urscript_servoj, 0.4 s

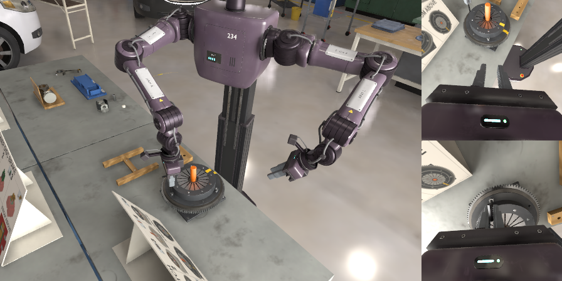R joints 83 8 -112 76 -66 -1 21, 482 -13 141, 0 0 -100, -69 -73 1, 6. L joints 60 92 -81 106 -58 36 17, 359 327 252, 0 -67 -74, -100 0 0, 24. Torso joints 885. Base. Camera 1138 447 951, -72 -34 -61, -46 89 5
servoj([1.4500, 0.1482, -1.9514, 1.3179, -1.1572, -0.0191, 0.3734]) # right
rq_move(242) # right
servoj([1.0445, 1.6023, -1.4111, 1.8537, -1.0176, 0.6287, 0.2887]) # left
rq_move(200) # left
set_torso([0.885])
set_base([0.000, 0.000, 0.0000])

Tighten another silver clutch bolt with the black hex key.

servoj([1.5505, 0.0951, -2.1098, 1.3470, -1.0420, 0.0915, -0.4237]) # right
rq_move(254) # right
set_base([0.000, 0.000, 0.0001])
